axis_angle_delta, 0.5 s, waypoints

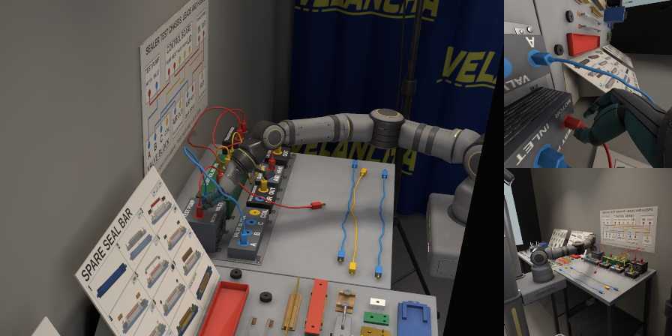R 704 181 122, 70 0 -71, 0 100 -1, 13, tips 12 22 104, 13 57 105, 6 37 60. Base. Camera 342 1654 969, 15 -88 -44, -98 -19 3

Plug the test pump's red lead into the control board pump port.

position: -4.5 -1.8 4.0; rotation: 0.00 0.02 -1.00 12.9; gripper: 1.2; thumb: 0.0 0.0 0.0; index: 0.0 0.0 0.0; middle: 0.0 0.0 0.2
base: 0.0 0.0 0.0
